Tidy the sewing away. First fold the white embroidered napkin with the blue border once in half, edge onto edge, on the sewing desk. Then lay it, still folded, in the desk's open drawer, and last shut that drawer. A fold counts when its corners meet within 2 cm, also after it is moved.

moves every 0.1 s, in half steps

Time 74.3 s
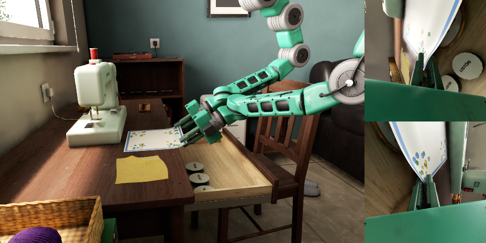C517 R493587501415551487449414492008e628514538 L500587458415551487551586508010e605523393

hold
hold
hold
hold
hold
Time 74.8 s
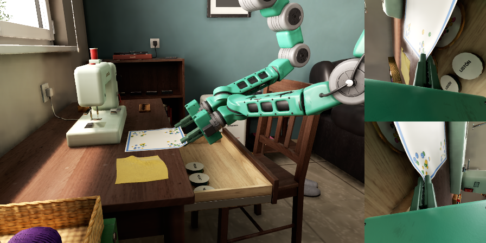C517 R493587501415551487449414492002e628514538 L500587458415551487551586508002e605523393

hold
hold
hold
hold
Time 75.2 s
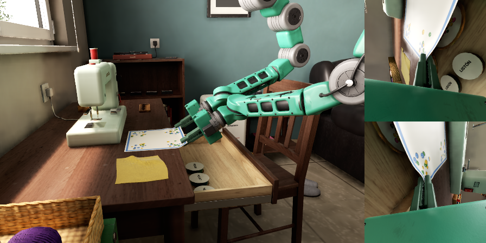C517 R493587501415551487449414492002e628514538 L500587458415551487551586508002e605523393

R509496502500500497500e506500505 L509496502501500496500
R522486505501500493500 L522486505502500491500
R535478505502500488500 L535478505502500488500
R541474507503500487500 L542474505503500487500
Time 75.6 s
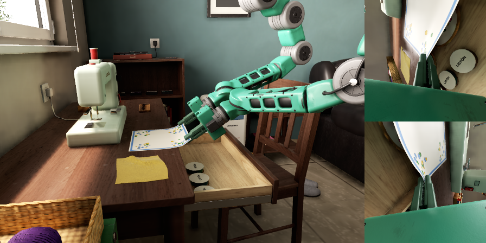C517 R498584502418556487445417492002e630512540 L504584458418556488555583509002e606522391

R541474507503500487500 L542474505503500487500
R542474505503500487500 L541474507503500487500
R543472507501500486500 L542474508501500486500
R543474507501500486500 L543474507501500486500e503496484
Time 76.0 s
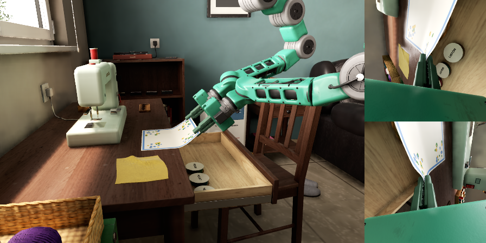C517 R506579503424563488437423491002e635506544 L513579460423563489563577510002e608520387

R538474507503500484500 L539472506503500484500e503500487
R530474504505500481500 L530474504502498481500e503504493
R509472502504502475500 L510472503504498475500
R483476499505502471500 L484476497504500470500
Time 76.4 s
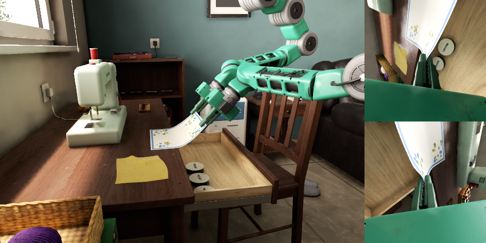C517 R511574504431572490429430489002e638503546 L518574461431572490571570511002e608520386

R464478494505500465500 L464476494505500465500
R456480491505500465500 L453480491505500465500
R453486491505500465500 L452486492505500465500
R454500494505500465500 L452498492505500468500
